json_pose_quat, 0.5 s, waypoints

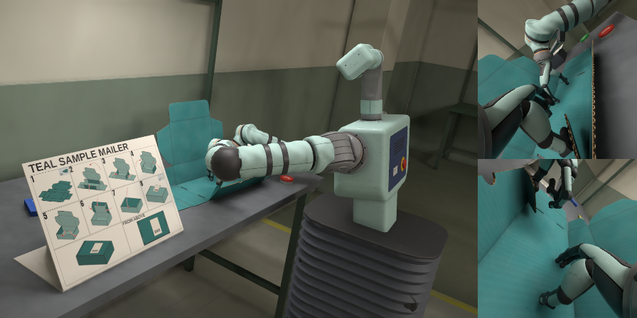R 591 3 794, 1 0 -100, 51 86 1, 59, tips 10 4 104, 17 77 105, 3 75 105. L 523 122 839, 12 -17 -98, -55 81 -21, 30, tips 12 -10 91, 13 -69 91, 5 -37 62. Base. Camera -280 1414 1441, 47 -82 -32, -84 -53 14
{"right": {"position": [0.591, 0.003, 0.794], "rotation": [0.004, 0.262, 0.965, 0.002], "gripper": 0.059, "thumb": [0.010, 0.004, 0.104], "index": [0.017, 0.077, 0.105], "middle": [0.003, 0.075, 0.105]}, "left": {"position": [0.523, 0.122, 0.839], "rotation": [0.031, -0.294, 0.950, -0.101], "gripper": 0.030, "thumb": [0.012, -0.010, 0.091], "index": [0.013, -0.069, 0.091], "middle": [0.005, -0.037, 0.062]}, "base": [0.000, 0.000, 0.000]}

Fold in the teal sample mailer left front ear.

{"right": {"position": [0.589, 0.001, 0.779], "rotation": [-0.001, 0.262, 0.965, -0.002], "thumb": [0.012, 0.004, 0.105], "index": [0.017, 0.075, 0.106], "middle": [0.004, 0.075, 0.106]}, "left": {"position": [0.566, 0.124, 0.840], "rotation": [0.021, -0.348, 0.931, -0.105], "thumb": [0.014, -0.009, 0.091], "index": [0.012, -0.069, 0.091], "middle": [0.005, -0.037, 0.063]}}
